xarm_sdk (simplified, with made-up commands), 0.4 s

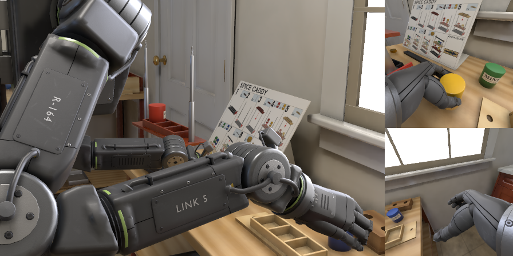R 371 -332 211, 45 54 -71, 77 -64 0, 72, tips 13 -3 105, 18 81 106, 3 82 105, -11 82 102, -24 83 89. L 499 210 54, 55 -44 -71, -63 -78 0, 47, tips 14 -10 105, 18 -70 105, 3 -70 105, -11 -65 102, -23 -65 92. Base. Camera -90 -867 526, 39 89 -24, 92 -40 1
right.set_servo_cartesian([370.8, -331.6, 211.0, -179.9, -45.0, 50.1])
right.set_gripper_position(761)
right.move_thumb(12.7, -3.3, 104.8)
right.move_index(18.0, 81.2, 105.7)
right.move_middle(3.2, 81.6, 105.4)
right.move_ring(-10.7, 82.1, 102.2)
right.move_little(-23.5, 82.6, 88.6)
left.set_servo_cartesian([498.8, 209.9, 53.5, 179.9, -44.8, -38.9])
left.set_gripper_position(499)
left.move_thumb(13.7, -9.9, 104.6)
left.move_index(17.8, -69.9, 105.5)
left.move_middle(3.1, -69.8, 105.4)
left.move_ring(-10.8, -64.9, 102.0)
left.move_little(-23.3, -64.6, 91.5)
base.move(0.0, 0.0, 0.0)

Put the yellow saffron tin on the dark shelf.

right.set_servo_cartesian([370.7, -331.4, 211.1, -179.9, -45.0, 50.0])
right.set_gripper_position(762)
right.move_thumb(13.0, -4.0, 104.7)
right.move_index(18.0, 81.4, 105.7)
right.move_middle(3.3, 81.3, 105.4)
right.move_ring(-10.7, 82.3, 102.2)
right.move_little(-23.6, 82.5, 88.6)
left.set_servo_cartesian([498.5, 209.6, 77.4, 179.9, -44.8, -38.8])
left.set_gripper_position(361)
left.move_thumb(11.6, -15.3, 104.6)
left.move_index(17.9, -64.7, 104.4)
left.move_middle(3.4, -65.5, 105.4)
left.move_ring(-10.4, -65.0, 102.9)
left.move_little(-23.3, -64.4, 91.6)
base.move(0.0, 0.2, 0.0)
